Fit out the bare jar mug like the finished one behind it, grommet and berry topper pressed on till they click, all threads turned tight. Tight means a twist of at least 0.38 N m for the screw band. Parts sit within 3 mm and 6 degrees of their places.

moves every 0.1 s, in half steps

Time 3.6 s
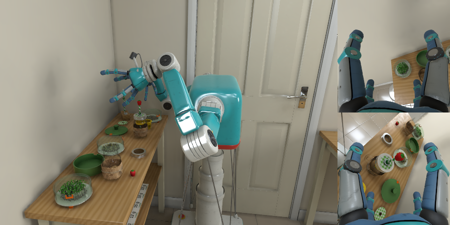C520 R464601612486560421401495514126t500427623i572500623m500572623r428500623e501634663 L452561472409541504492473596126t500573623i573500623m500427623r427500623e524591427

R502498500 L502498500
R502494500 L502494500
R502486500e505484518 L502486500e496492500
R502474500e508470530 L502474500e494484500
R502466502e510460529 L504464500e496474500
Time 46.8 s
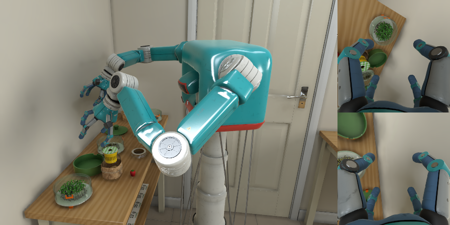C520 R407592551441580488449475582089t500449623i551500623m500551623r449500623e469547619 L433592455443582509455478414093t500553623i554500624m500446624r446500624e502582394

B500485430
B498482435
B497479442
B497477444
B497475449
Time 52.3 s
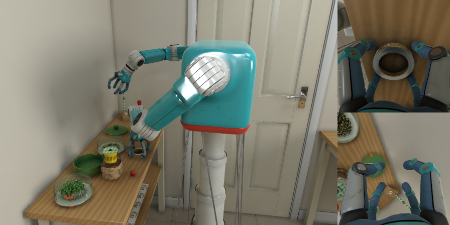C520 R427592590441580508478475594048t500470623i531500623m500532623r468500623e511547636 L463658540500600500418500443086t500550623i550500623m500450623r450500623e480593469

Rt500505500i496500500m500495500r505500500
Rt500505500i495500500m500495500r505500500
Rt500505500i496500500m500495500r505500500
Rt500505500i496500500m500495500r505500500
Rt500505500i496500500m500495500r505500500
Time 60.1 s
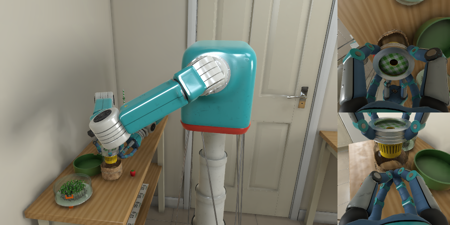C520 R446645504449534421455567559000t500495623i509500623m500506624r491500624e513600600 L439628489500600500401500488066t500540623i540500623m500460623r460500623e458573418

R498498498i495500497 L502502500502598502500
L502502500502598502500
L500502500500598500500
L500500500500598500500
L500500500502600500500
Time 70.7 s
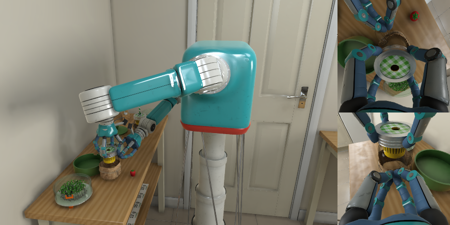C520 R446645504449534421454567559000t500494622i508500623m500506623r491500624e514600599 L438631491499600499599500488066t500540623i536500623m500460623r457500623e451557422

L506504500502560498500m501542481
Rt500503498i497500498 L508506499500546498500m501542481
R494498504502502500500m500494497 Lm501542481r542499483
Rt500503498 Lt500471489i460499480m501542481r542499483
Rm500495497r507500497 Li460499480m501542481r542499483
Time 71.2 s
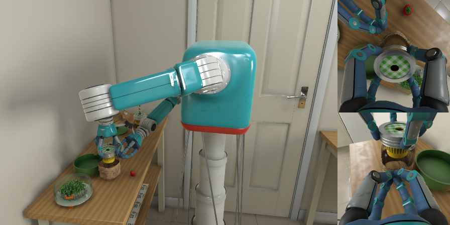C520 R447644503449534421454567559000t500494622i507500622m500506623r491500624e514601599 L437631491499600499593501462066t500539623i536500623m500460623r457500623e451556422

Ri499500499 L510504497500508498500i460499480m501542481r542499483
Rt500502498 L512506497500522498500i460499480m502542481r542499483
L512506497500532498500i460499480m502542481r542499483
L512506497500526498500i460499480m502542481r542499483
Rm500495497 Li460499480m502542481r542499483
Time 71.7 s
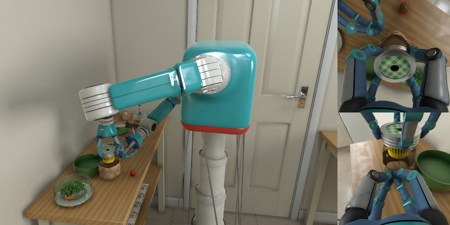C520 R447644503449534421454567559000t500493622i506500621m500506623r492500624e515601599 L437631491498600500587501451066t500539622i536500623m500460623r457500623e451555422

Ri501500500 Li460499480m502542481r542499483
Rt500502498 Li460499480m502542481r542499483
Rm500496497r506500497 Lt500478493i468499487m501534488r533499489
Rt500499499i503500501m500498498r504500498 Lt500492498i488500497m501512498r512500498
Rt500495501i506500503m500503500r499500500 Lt500501500i501500500m500499500r499500500
Rt500493501i508500504m500506501r496500500 Lt500502500i502500500m500499500r498500500
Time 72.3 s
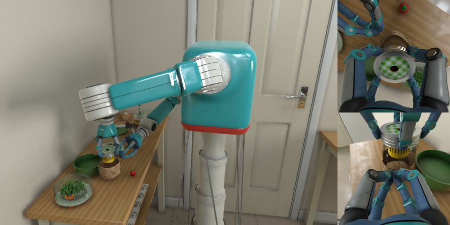C520 R447644503449534421454567559002t500492621i507500620m500507623r492500624e514601599 L438631491499600500586501450069t500538622i537500623m500456623r455500623e451555422

Rt500494501i508500504m500506501 Lt500505500i503500500m500499500r498500500
Rt500497500r498500500 Lt500506500i504500500m500499500r497500500
Rt500501500i505500503m500502500 Lt500512500i514500500m500492500r490500500
Rt500502501i503500502m500499500r501500500 Lm500491500r489500500
Rt500502501i500500502 Lr493500500
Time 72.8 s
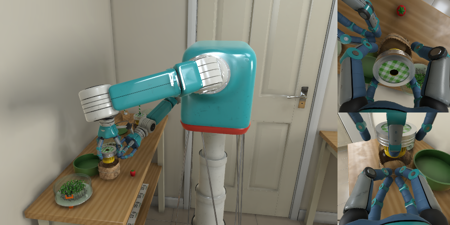C520 R445645504448535422455566559012t500487622i512500624m500512623r489500624e514600599 L439632491500600500585500448088t500550622i548500623m500449623r446500623e451556422

Rt500502501i498500501m500498500 Lt500503501i505500500m500498500r501500500
Rt500502500i496500500r501500500 Lm500501500r504500500
Ri498500499r501500500
R504498502t500501500m500499500 L500494500
R513490517t500501500i500500499m500499500 L500484500
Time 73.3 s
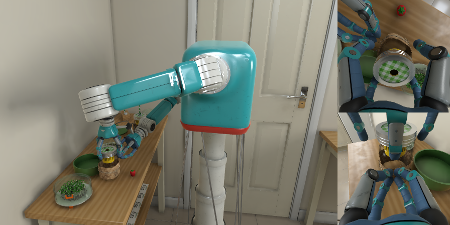C520 R446645504448535422455567559008t500490623i510500624m500511623r490500624e514600600 L439632491500600500585500448093t500553623i552500623m500447623r447500623e451556422

R522484533i500500499r501500500 L500472500
R525482536t500501500m500499500 L502468502
R522484531i499500500m500499500 L504472500
R513488517t500501500i499500500 L502484500
hold
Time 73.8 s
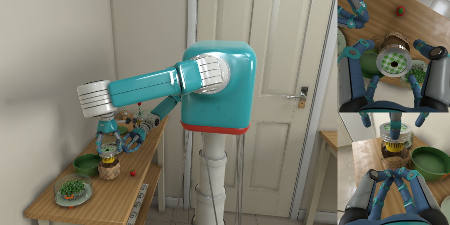C520 R451641512448535422455566559005t500491623i509500623m500509623r491500624e519599608 L439626491500600500585500448093t500553623i552500623m500447623r447500623e450552421

L502498500
hold
R502496502 L502496500
R499490510506500500500 L498484500502500504500
R495482520516502501500e495484516 L494470498505500512500
R494474526532504500500e493482517 L484456497512502523500
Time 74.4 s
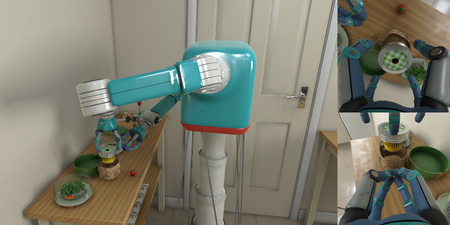C520 R450640514448539424455563563005t500491623i509500623m500509623r491500624e519598610 L438623491496600501585504448093t500553623i552500623m500447623r447500623e450551420

R492470531548506497500 L474446496517502535500
R492470531558508496500 L463446493519500543500
R490470529564508495500 L459450493521502545500
R490470531566508495500e434456481 L458452495521502543500
R490468535564506497500e430446479 L458456495517502537500
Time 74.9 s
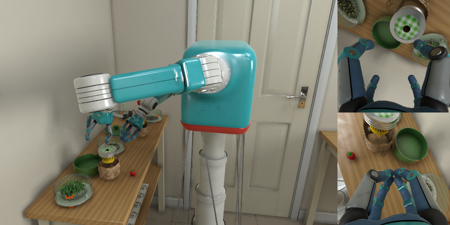C520 R447633523447573458461523589005t500491623i509500623m500509623r491500624e509590610 L427609490460590520575544451093t500553623i552500623m500447623r447500623e453545408

R488460551558496504500e442438496 L468466496512500525500
R483450567551488508500e457432517 L478478498507500516500
R479444578541484509500 L490488501
R481444576530484506500 L498494500
R486456557518488503500
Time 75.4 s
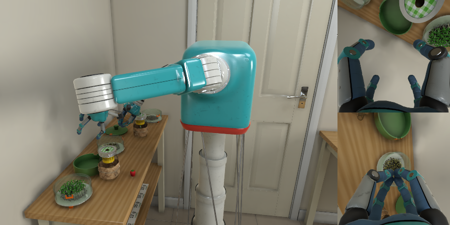C520 R443621541444582486452482586005t500491623i509500623m500509623r491500624e499572615 L421604490449582526568557454093t500553623i552500623m500447623r447500623e454544405

R493472537508492501500
R497486516
hold
hold
hold
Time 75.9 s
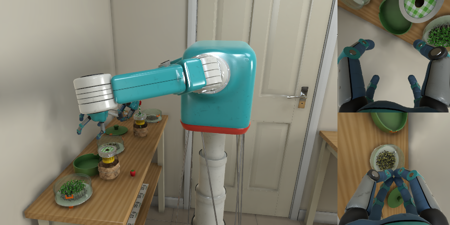C520 R441617546444582487449479584005t500491623i509500623m500509623r491500624e500568619 L421604490449582526569557454093t500553623i552500623m500447623r447500623e454544405

B500500501
B500500507
B500500518
B499500533
L504496496 B499501546
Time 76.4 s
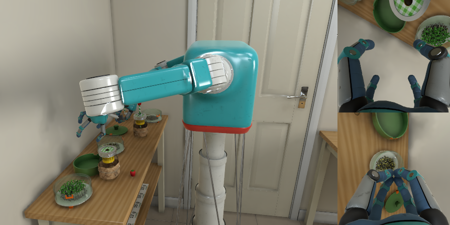C520 R439617539445582483444479580005t500491623i509500623m500509623r491500624e494568617 L423604482448582522571557459093t500553623i552500623m500447623r447500623e459544401

B499503555
R500498498 B498505562
L498500500 B498506570
L502498498 B499508575
R500498498 B499511574
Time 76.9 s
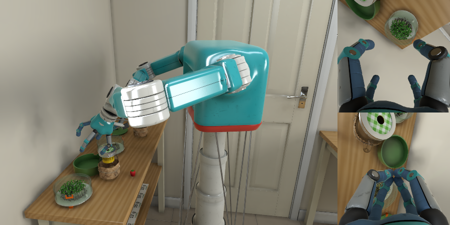C520 R434617513451582471426479564005t500491623i509500623m500509623r491500624e470569603 L432604454444582509579557478093t500553623i552500623m500447623r447500623e487544385

B498513572
R500498500 B499516569
B500518565
B501520554
B501522545
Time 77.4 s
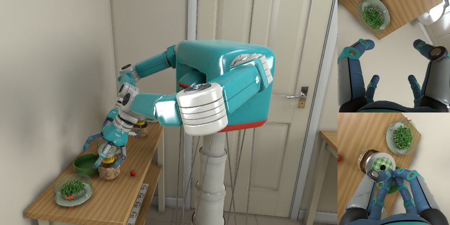C520 R435617489459582460414479545005t500491623i509500623m500509623r491500624e449569583 L447604431443582496582557496093t500553623i552500623m500447623r447500623e517544376

B503524533
R500498502 B503525518
L498498500
R500498504
hold
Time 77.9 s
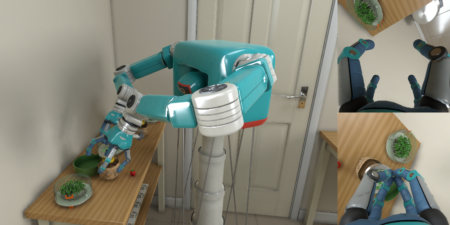C520 R436617484461582458411479541005t500491623i509500623m500509623r491500624e444569577 L450604427444582493583557500093t500553623i552500623m500447623r447500623e525544374

L504496502
R502496500
hold
hold
hold
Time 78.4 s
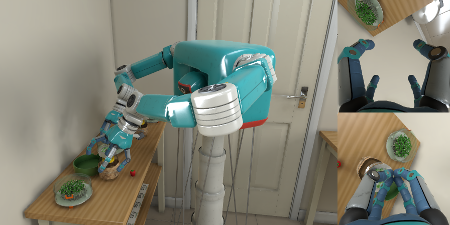C520 R436617485461582458412479542005t500491623i509500623m500509623r491500624e444568578 L450604427444582493582557500093t500553623i552500623m500447623r447500623e525544374

hold
R495498518t500493500i507500500m500507500r493500500 B500500500
R489500541t500484500i516500500m500515500r484500500
R483502571500502502500t500480500i520500500m500520500r480500500
R469506596504504504500e512478589
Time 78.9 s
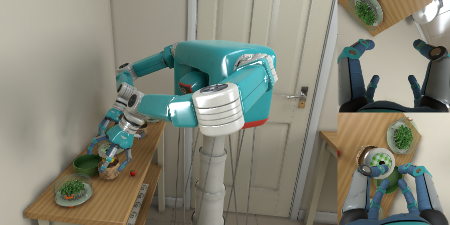C520 R433618496459582459412477542035t500475623i523500623m500523623r477500624e445568586 L451604427443582493582557500093t500553623i552500623m500447623r447500623e525544374

R462510609508504505500e517470593
R464510613513506509500t500498500m500504500e520468587
R468508611517510513500e521470573
R467506607519510513500
R466508609519510511500
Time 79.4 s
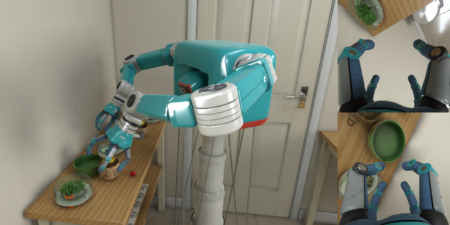C520 R422621526449582474418463544046t500470623i530500623m500529623r470500624e451559608 L450604427444582494582557500093t500553623i552500623m500447623r447500623e525544374

R464508611519510509500
R468508613519508507500e530464556
R472508614517508507500e532460552
R478506616516508505500
R482508620518510503500
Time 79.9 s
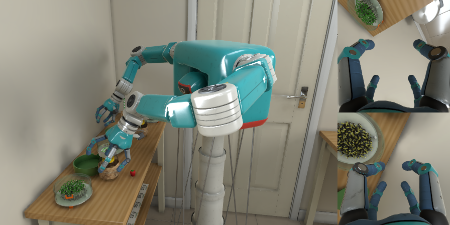C520 R414624558443582492424451543046t500470623i530500623m500529623r470500624e460550624 L450604427444582493582557500093t500553623i552500623m500447623r447500623e525544374

R488508619518510501500
R494508617516508501500
R500508618516508501500
R504508620516510499500
R510508620518510497500
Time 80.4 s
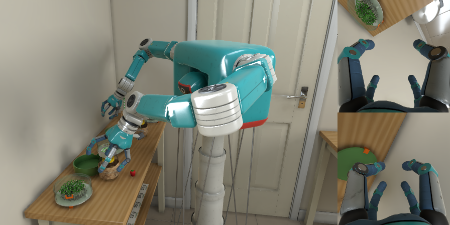C520 R413627591443582510428445542046t500470623i530500623m500529623r470500624e471540635 L450604427444582493582557500093t500553623i552500623m500447623r447500623e525544374

R516510619518508495500
R522510617516508495500
R526508614514508493500
R526506610511508483500
R526506606508508471500
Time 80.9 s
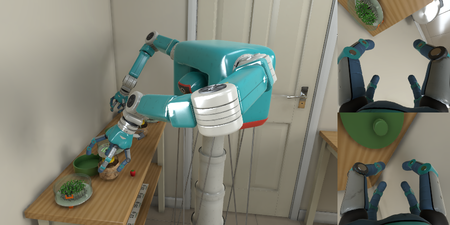C520 R420629622454585524425448540046t500470623i530500623m500529623r470500624e481531640 L450604427444582493582557500093t500553623i552500623m500447623r447500623e525544374

R523508601503508464500
R521510597497508460500
R519514595491506461500
R519518595489504463500
R520528587488502471500
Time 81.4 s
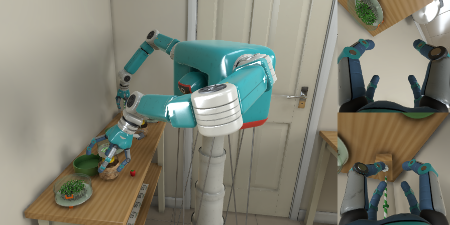C520 R426634649487597521414479546046t500470623i530500623m500530623r470500624e482528640 L450604427444582493582557500093t500553623i552500623m500447623r447500623e525544374

R521538577488502479500e479530493
R514538551493502486500e479536493
R504530524e486530495
R507518508
hold
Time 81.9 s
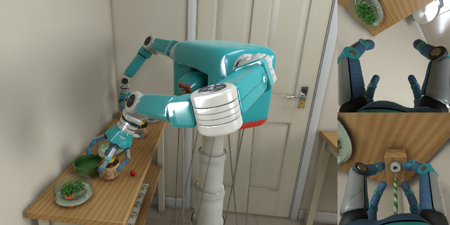C520 R428642658495599517413488548046t500470623i530500623m500530623r470500624e478536639 L450604427444582493582557500093t500553623i552500623m500447623r447500623e525544374

hold
hold
R496502506492500497500t500504500i496500500m500496500r504500500
R493510511484500495500t500507498i489500497m500489497r511500497
R491518513479500493500t500503500i497500500m500497500r504500500
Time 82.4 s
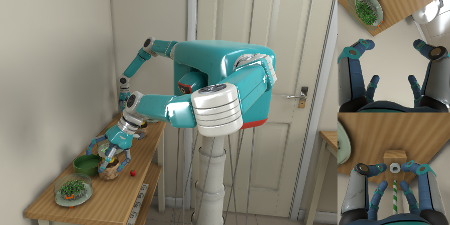C520 R427644659498600509413494549036t500475622i524500622m500524622r476500623e478538639 L450604427444582493582557500093t500553623i552500623m500447623r447500623e525544374

R493524511480500495500t500508498i488500496m500488496r512500496
R496528506488500497500t500499501i503500501m500503501r497500501
R500526502i503500501m500503501r497500501
R500518500
R500510500
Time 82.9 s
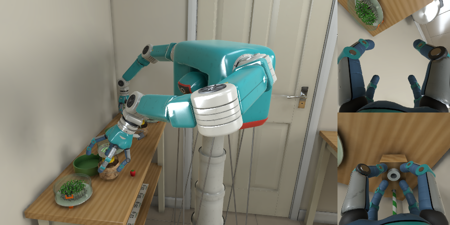C520 R426651660500600501413500549036t500475623i525500623m500525623r475500623e475548637 L450604427444582493582557500093t500553623i552500623m500447623r447500623e525544374

hold
R502502500
hold
Rt500499500
Rt500504500i497500501m500496500r504500500
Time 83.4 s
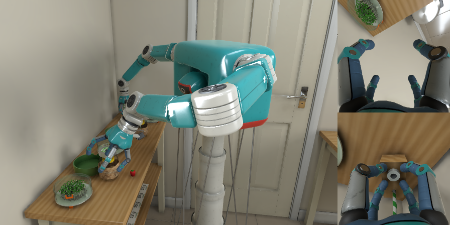C520 R426651660500600501413499549037t500475623i525500623m500525623r475500623e475549637 L450604427444582493582557500093t500553623i552500623m500447623r447500623e525544374

Ri496500500m500495500r505500500
Rt500505500r505500500
Rt500505500i495500500m500495500r506500500
Rt500505500m500495500r505500500
Rt500505500i496500500m500495500r506500500
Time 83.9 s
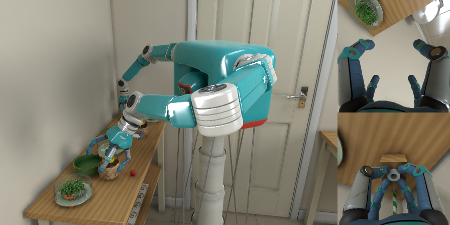C520 R426651660500600501413499549023t500482623i520500623m500518623r482500623e475549637 L450604427444582493582557500093t500553623i552500623m500447623r447500623e525544374

Rt500505500i495500500m500495500r506500500
Rt500503500m500497500r506500500
Rt500499500i498500500m500500499r501500500
Rt500504498i495500498m500493497r507500497
Rt500508496i489500495m500487494r512500494
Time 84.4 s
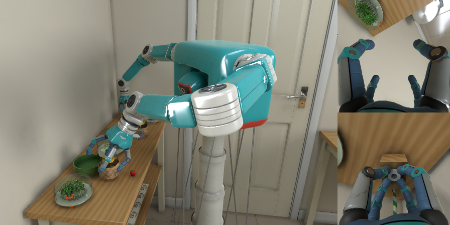C520 R426651660500600501413499549019t500484623i517500623m500516623r484500624e475549637 L450604427444582493582557500093t500553623i552500623m500447623r447500623e525544374

Rt500511494i485500492m500484492r516500491
R502500498i486500493
R503488490
R506470475t500508496i488500494m500488494r513500493
R510452447
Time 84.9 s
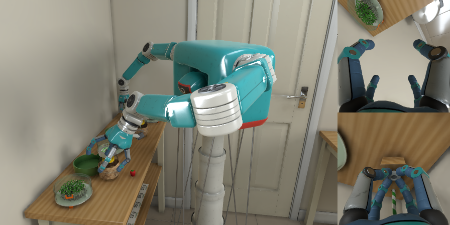C520 R427647656500600501413499549014t500486622i515500622m500514622r487500622e476545638 L450604427444582493582557500093t500553623i552500623m500447623r447500623e525544374

R514444419
R513446399
R510456387498500500500
R510464381
R510470379
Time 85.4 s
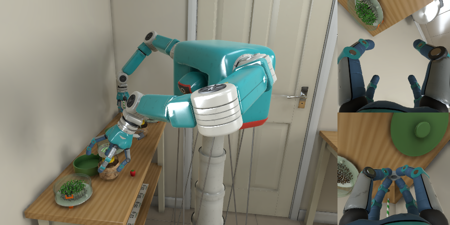C520 R430635627500600501413499549014t500486622i515500622m500514622r487500622e479530639 L450604427444582493582557500093t500553623i552500623m500447623r447500623e525544374

R508472379
R508476379
R508476379
R508478379498500500500e464512478
R506478379
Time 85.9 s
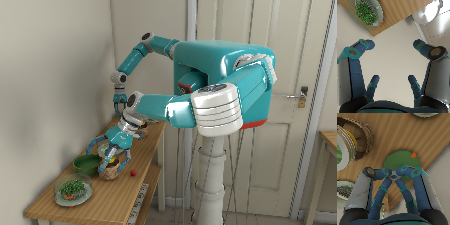C520 R431629594500600501413499548014t500486622i515500622m500514622r487500622e473532635 L450604427444582493582557500093t500553623i552500623m500447623r447500623e525544374

R506476379
R508476379
R508478379
R507478377
R508476379
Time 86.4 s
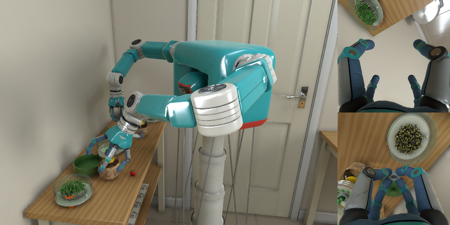C520 R433624560500600501413500549014t500486622i515500622m500514622r487500622e459540623 L450604427444582493582557500093t500553623i552500623m500447623r447500623e525544374

R508476379e440524422
R508478379e444522416
R508478379e447520405
R508478379498500502500i488499494r512499494
R508478381
